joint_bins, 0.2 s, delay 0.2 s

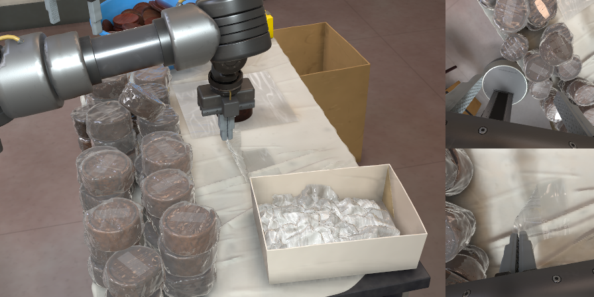R joints 102 48 -118 98 -64 5 -88, 541 -365 853, 7 8 -99, 74 -67 0, 2. L joints 144 -14 -130 94 -29 48 -154, 454 -57 1079, 0 0 -100, 0 -100 0, 110. Torso joints 686. Camera -423 -1016 1617, 68 47 -57, 54 -84 -4

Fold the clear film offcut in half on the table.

124 125 127 114 130 134 119 1 128 128 128 128 128 128 128 255 128
